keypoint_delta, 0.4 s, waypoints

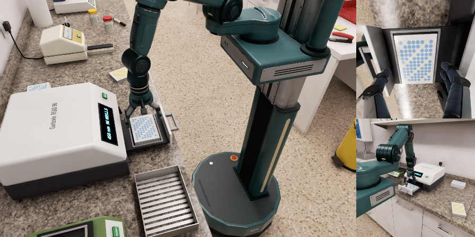R -120 619 673, 1 100 0, -96 1 -27, 96, tips 0 -56 122, 10 55 123, -10 55 123. Camera 702, 0 67 74, 100 0 0

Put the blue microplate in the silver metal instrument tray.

R499533500495500499504499501t500500500i500501500m500501500
